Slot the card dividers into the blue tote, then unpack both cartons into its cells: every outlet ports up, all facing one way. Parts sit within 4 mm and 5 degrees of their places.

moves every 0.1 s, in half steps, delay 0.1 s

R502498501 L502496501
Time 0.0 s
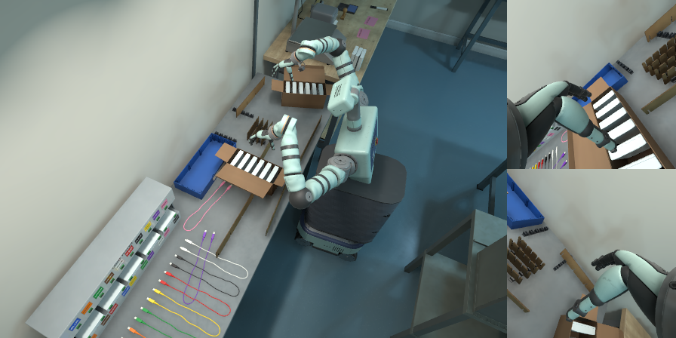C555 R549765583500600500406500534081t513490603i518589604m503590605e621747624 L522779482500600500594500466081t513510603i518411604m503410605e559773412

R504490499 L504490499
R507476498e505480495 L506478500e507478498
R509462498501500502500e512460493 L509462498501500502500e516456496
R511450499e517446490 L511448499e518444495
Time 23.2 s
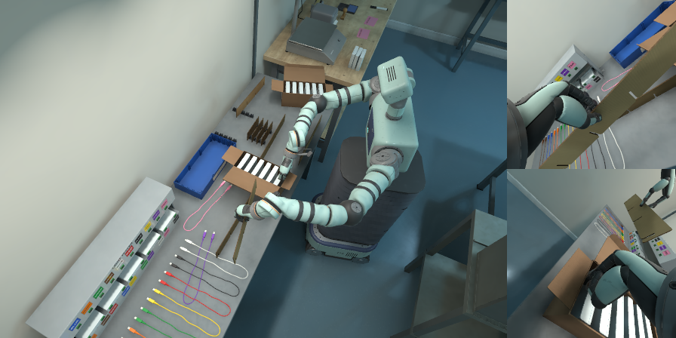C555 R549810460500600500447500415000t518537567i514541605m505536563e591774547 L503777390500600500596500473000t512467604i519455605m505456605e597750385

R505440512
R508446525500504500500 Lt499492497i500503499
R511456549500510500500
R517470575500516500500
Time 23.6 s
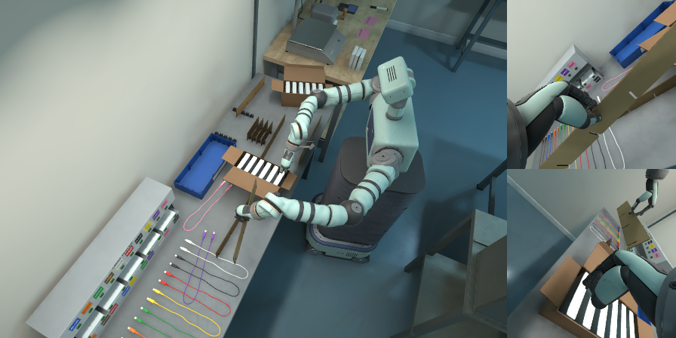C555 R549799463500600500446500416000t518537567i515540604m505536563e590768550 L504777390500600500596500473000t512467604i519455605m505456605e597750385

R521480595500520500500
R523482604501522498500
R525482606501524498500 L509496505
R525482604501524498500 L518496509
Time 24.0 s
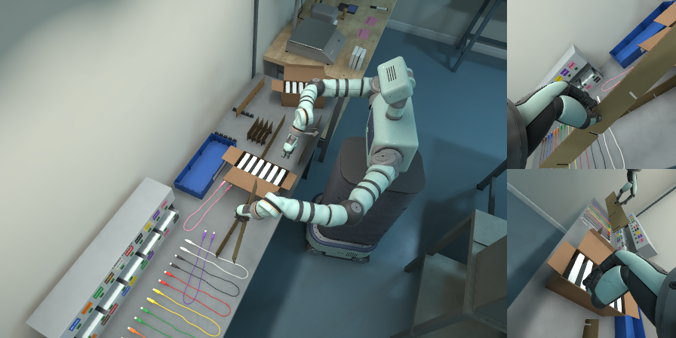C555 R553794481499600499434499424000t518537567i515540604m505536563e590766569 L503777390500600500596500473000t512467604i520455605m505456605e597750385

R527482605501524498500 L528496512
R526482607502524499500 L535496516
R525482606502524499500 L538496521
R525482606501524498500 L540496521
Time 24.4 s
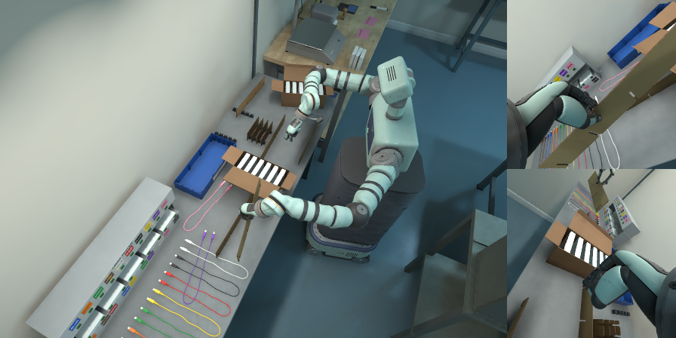C555 R558790504499600499422499438000t518537567i515540604m505536563e596762589 L508777392500600500596500473000t512467604i520455605m505456605e602749381

R524484608501524498500 L538496521
R524484608501524498500 L538496521
R523482606502524499500e563484571 L538496519
R525482606502524499500 L538496519
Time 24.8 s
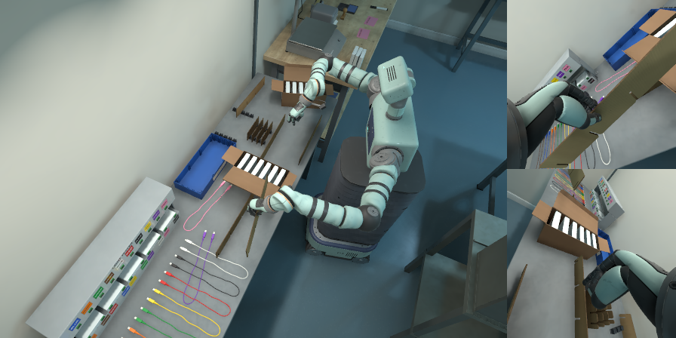C555 R562787524499600499413499451000t518537567i515540604m505536563e607757608 L515777396500600500596500473000t512467604i520455605m505456605e610746377

R525482606501524498500 L534496518
R525482606501524498500 L531496517
R524482608501524498500 L522496512
R522482608500524500500 L511496505t501492498i499504499m500505498
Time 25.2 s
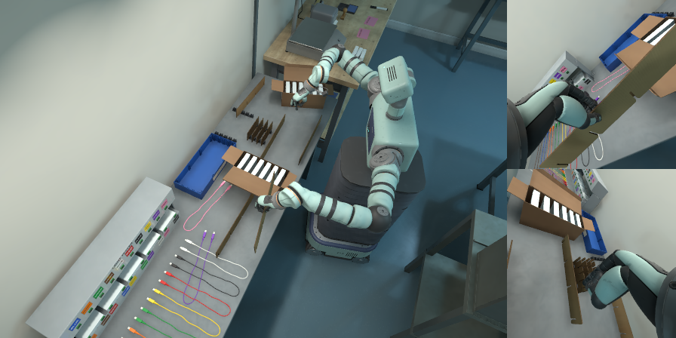C555 R566784547500600499406499467000t518537567i515540604m505536563e624753622 L522777400500600500596500473000t512467604i520455605m505456605e616742375

R523482606502522501500
R525482604502522499500
R522482600501522498500
R521484591500522500500
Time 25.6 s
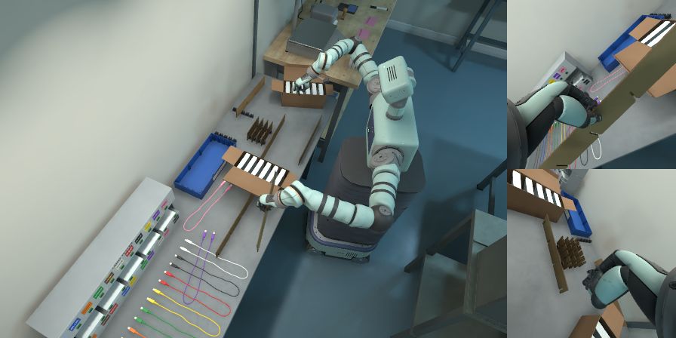C555 R572780573500600500401500486000t518537567i515540604m505536563e646747630 L524777401500600500596500473000t513467604i520455606m505456606e617742374

R517488573502518501500
R513492549502510499500
R507494527500506500500
R503496511
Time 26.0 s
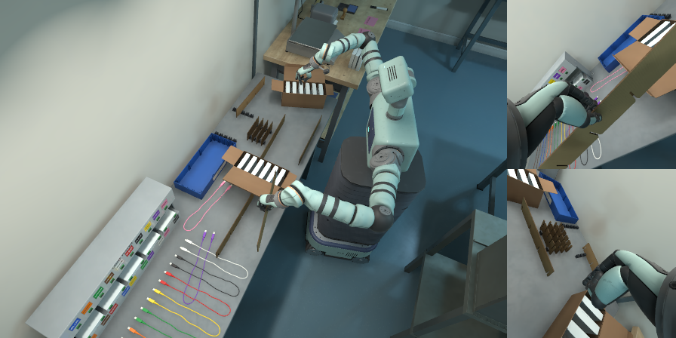C555 R575778589500600500400500498000t518537567i515540604m505536563e659741632 L524777401500600500596500473000t513467604i520455606m505456606e617742374

hold
hold
hold
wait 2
R503498497 L502498499
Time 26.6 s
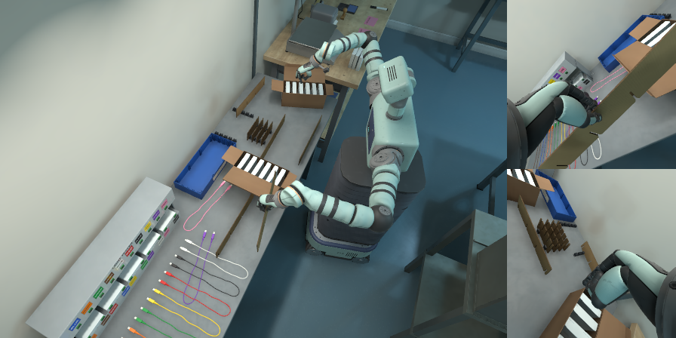C555 R575777590500600500400500500000t518537567i515540604m505536563e661741632 L524777401500600500596500473000t513467604i520455606m505456606e617742374

hold
hold
hold
B501502500
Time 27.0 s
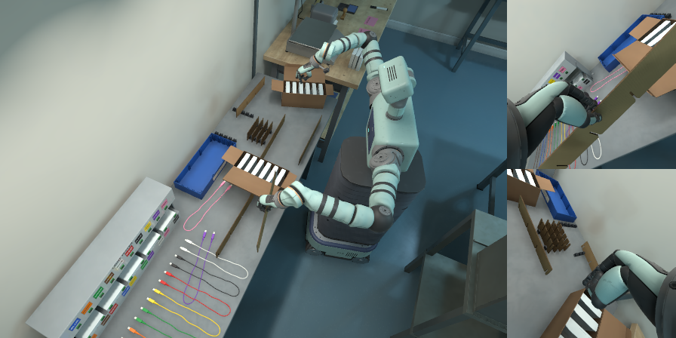C555 R575777590500600500400500500000t518537567i515540604m505536563e660741632 L524777401500600500596500473000t513467604i520455606m505456606e617742374

B503507499
L501498498 B506514498
R497496495 B510521496
B513529495
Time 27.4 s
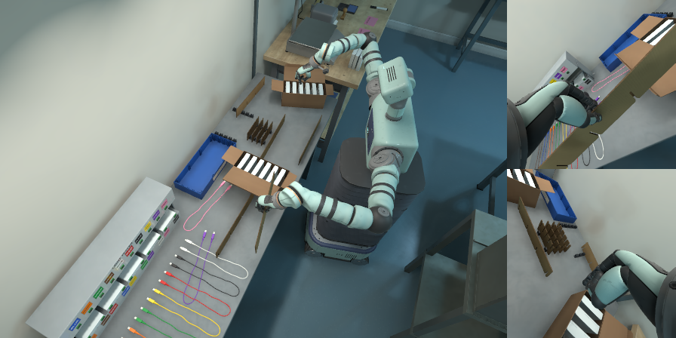C555 R574778589499600499400499500000t518537567i515540604m505536563e659741629 L523776400500600499596500473000t513467604i520455606m505456606e614742372

B517536494
B520541493
B522546492
B524551491
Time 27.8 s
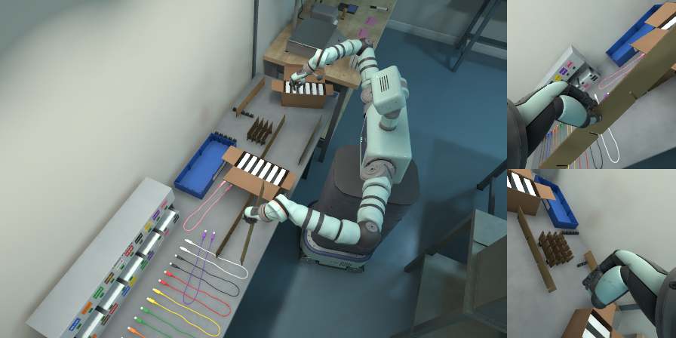C555 R564777574500600500400500502000t518537567i515540604m505536563e651741616 L509777386500600500596500470000t513467604i520455606m505456606e602742359

B526556491
B528559490
B529561490
B529562490
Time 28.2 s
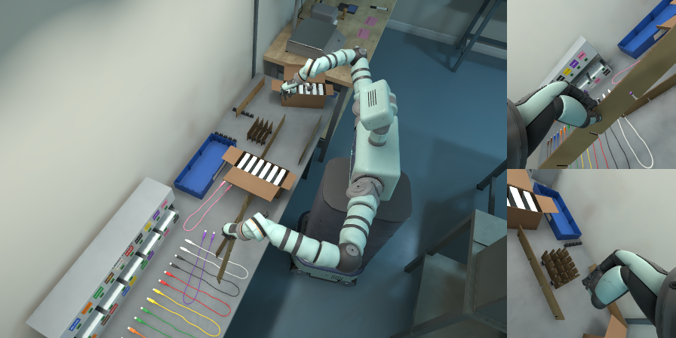C555 R550777555500600500400500505000t518537567i515540604m505536563e639741595 L490777369500600500595500468000t513467604i520455606m505456606e583742340

B530563489
B530563489
B529562490
B528560490
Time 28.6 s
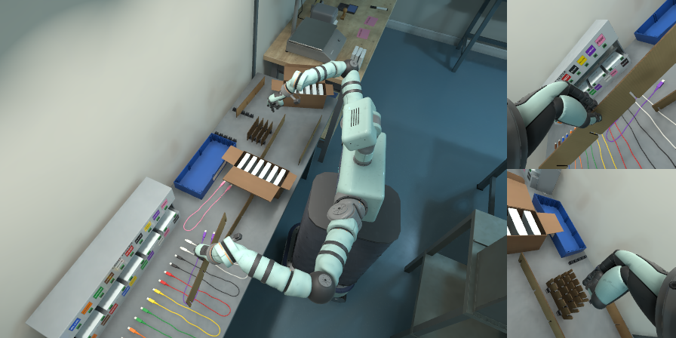C555 R534777534500600500400500508000t518537567i515540604m505536563e625741571 L468777350500600500594500465000t513467604i520455606m505456606e560742318

B527557490
B526553491
R503498503500500500500 B523548492
B521544492
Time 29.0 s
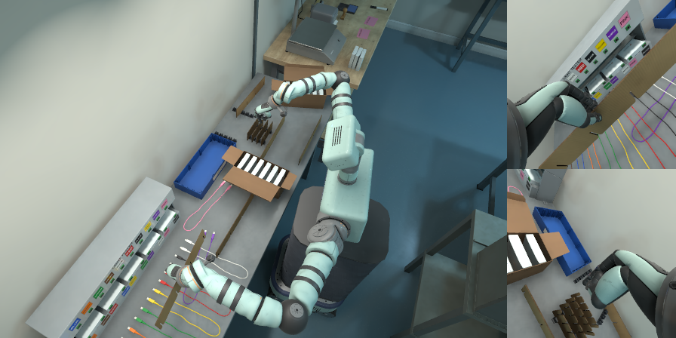C555 R519777515500600500401500511000t518537567i515540604m505536563e611741549 L447778333500600500592500462000t513467604i520455606m505456606e539742299

B518538493
B515532495
B511525496
B508517497
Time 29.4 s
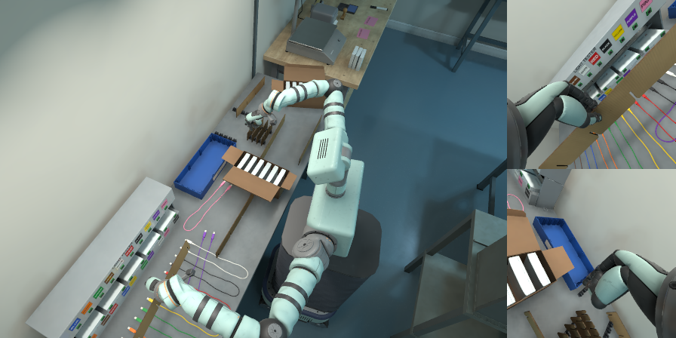C555 R509777504500600500401500513000t518537567i515540604m505536563e601741535 L434778323500600500592500460000t513467604i520455606m505456606e524742286

B505510498
hold
hold
hold
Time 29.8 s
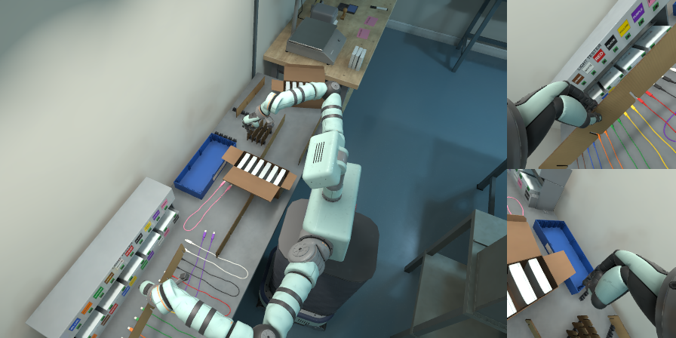C555 R507777501500600500401500514000t518537567i515540604m505536563e598741531 L431777321500600500592500460000t513467604i520455606m505456606e519742282

hold
R501498498
R501498498
hold
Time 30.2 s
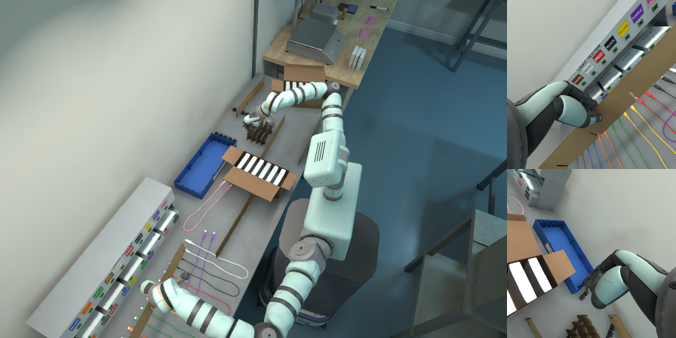C555 R508777502500600500401500514000t518537567i515540604m505536563e598741531 L431777322500600500592500460000t513467604i520455606m505456606e519742282

hold
hold
Rt500500503i500505501m500500501
Rt499496519i499519504m500502513
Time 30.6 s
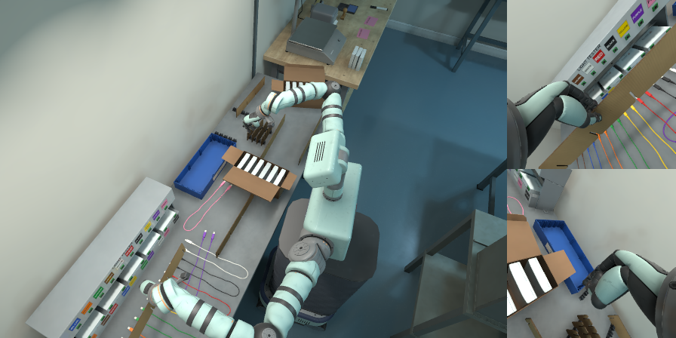C555 R508777502500600500401500514000t518537567i515540604m505536563e598741531 L431777322500600500592500460000t513467604i520455606m505456606e519742282

Rt497479534i501531503m499513530
Rt496459533i502541499m499540539
Rt496456519i505529498m500550530
Rt498470504i505521496m501538513
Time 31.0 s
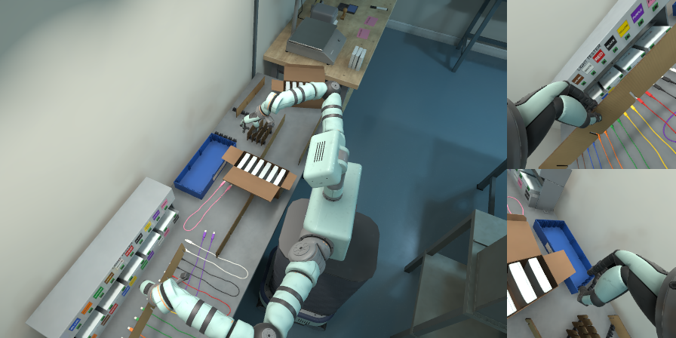C555 R507777502500600500401500514022t515522599i515566608m504547592e598741531 L431777321500600500592500460000t513467604i520455606m505456606e519742282

Rt499486498i504512497m502521501
Rt500494498m501509499
hold
Rt500498500m500502500
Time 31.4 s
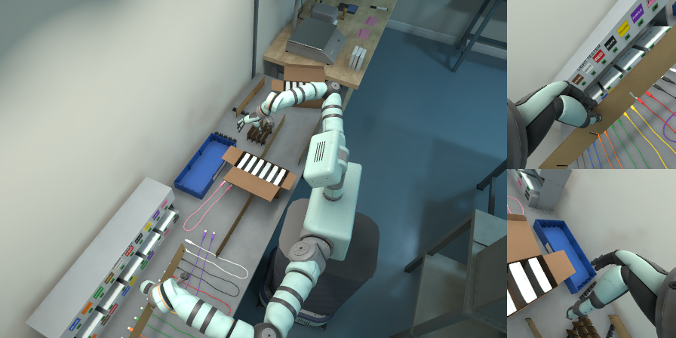C555 R508777502500600500401500514081t513491604i520589605m505587605e598741531 L431777322500600500592500460000t513467604i520455606m505456606e519742282

R503500505t500509501i500494501m500494500
R505508514500504500500t500516501i500488501m500488500
R505520528499506502500t500516501i500488500m500487500
R508536548501510502500t500513500i500489500m500488500
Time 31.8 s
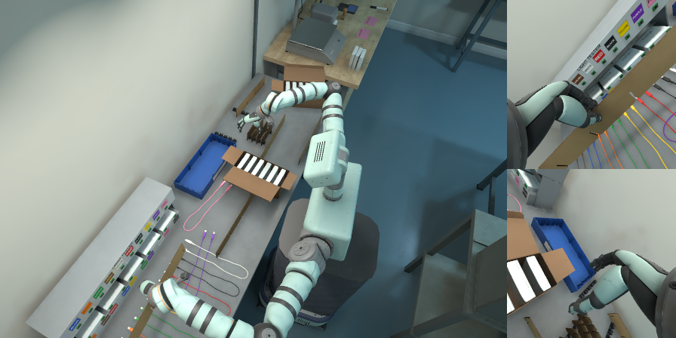C555 R508779504500600500401500516068t513500604i520580606m505582605e599741531 L431777321500600500592500460000t513467604i520455606m505456606e519742282

R510550567501514502500t500513500i500489500m500488500
R510558577501518502500t500514500i500487500m500488500
R510562584501520502500t500513500i500488500m500488500
R511564586501520502500t500511500i500488500m500488500
